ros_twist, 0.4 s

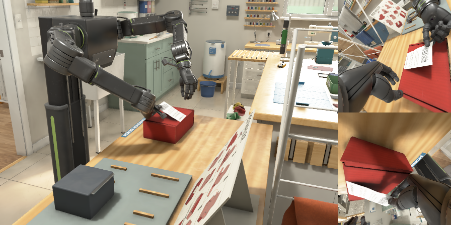R 456 -141 117, 22 98 -2, -64 13 -76, 0, tips 13 33 104, 15 42 105, 5 37 56, -8 35 50, -18 34 46. L 526 -9 140, -8 7 -99, -72 69 11, 20, tips 13 -23 105, 20 -55 105, 5 -56 106, -8 -34 55, -18 -33 50. Base. Camera 892 -1255 535, -31 89 -34, 94 34 2

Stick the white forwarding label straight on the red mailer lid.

right_twist: {linear: {x: -0.003, y: -0.005, z: 0.000}, angular: {x: -0.01, y: -0.02, z: -0.06}}
right_gripper: {position: 0.000}
right_thumb: {thumb_x: 0.000, thumb_y: 0.000, thumb_z: 0.000}
right_index: {index_x: 0.000, index_y: 0.000, index_z: 0.000}
right_middle: {middle_x: 0.000, middle_y: 0.000, middle_z: 0.000}
right_ring: {ring_x: 0.000, ring_y: 0.000, ring_z: 0.000}
right_little: {little_x: 0.000, little_y: 0.000, little_z: 0.000}
left_twist: {linear: {x: -0.005, y: -0.071, z: -0.025}, angular: {x: 0.00, y: 0.00, z: 0.00}}
left_gripper: {position: 0.020}
left_thumb: {thumb_x: 0.000, thumb_y: 0.000, thumb_z: 0.000}
left_index: {index_x: 0.000, index_y: 0.000, index_z: 0.000}
left_middle: {middle_x: 0.000, middle_y: 0.000, middle_z: 0.000}
left_ring: {ring_x: 0.000, ring_y: 0.000, ring_z: 0.000}
left_little: {little_x: 0.000, little_y: 0.000, little_z: 0.000}
cmd_vel: {linear: {x: 0.000, y: 0.000}, angular: {z: 0.000}}
